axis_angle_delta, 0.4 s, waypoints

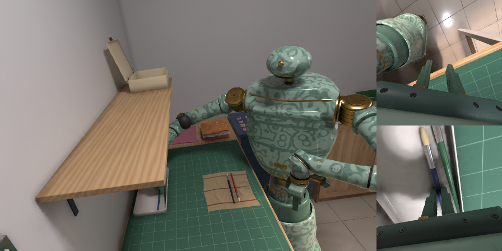R 475 -519 801, 0 0 -100, -61 79 0, 10. L 324 112 872, -1 0 -100, 100 -7 -1, 30. Base. Camera 1076 223 1606, -70 -56 -43, -57 81 -13

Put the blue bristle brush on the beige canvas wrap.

right position: 0.0 0.0 2.4; rotation: -0.21 -0.98 -0.04 0.1; gripper: 0.0
left position: 0.0 0.0 0.0
base: 0.0 0.0 0.0
